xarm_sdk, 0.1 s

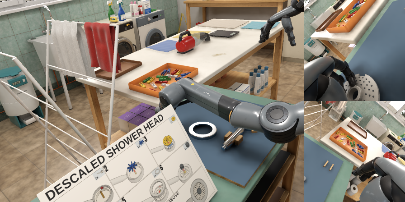R 505 11 314, 0 0 -100, 100 0 0, 96, tips 17 -13 122, 29 106 123, 6 107 125, -18 107 121. L 738 404 29, 0 -1 -100, -94 34 0, 13, tips 17 -25 107, 26 -65 109, 6 -44 72, -13 -40 64. Base. Camera 40 1001 633, 71 -54 -46, -65 -75 -13
right.set_servo_cartesian([504.9, 10.9, 313.7, 180.0, 0.0, 90.0])
right.set_gripper_position(850)
right.move_thumb(16.8, -12.7, 121.9)
right.move_index(29.1, 106.0, 123.5)
right.move_middle(5.6, 107.0, 124.6)
right.move_ring(-18.0, 106.8, 121.1)
left.set_servo_cartesian([738.3, 404.0, 28.6, -179.8, -0.3, -110.1])
left.set_gripper_position(114)
left.move_thumb(17.3, -25.2, 107.2)
left.move_index(25.6, -65.3, 108.5)
left.move_middle(5.6, -43.8, 72.3)
left.move_ring(-13.2, -40.3, 64.1)
base.move(0.0, 0.0, 0.0)

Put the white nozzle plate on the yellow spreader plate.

right.set_servo_cartesian([505.3, 11.1, 313.5, 180.0, 0.0, 90.0])
left.set_servo_cartesian([738.3, 404.2, 49.0, -179.7, -0.2, -110.1])
left.set_gripper_position(0)
left.move_thumb(18.2, -29.1, 106.1)
left.move_index(25.1, -58.8, 106.5)
left.move_middle(5.6, -43.8, 69.3)
left.move_ring(-13.2, -40.4, 61.1)
base.move(0.1, 0.0, 0.0)
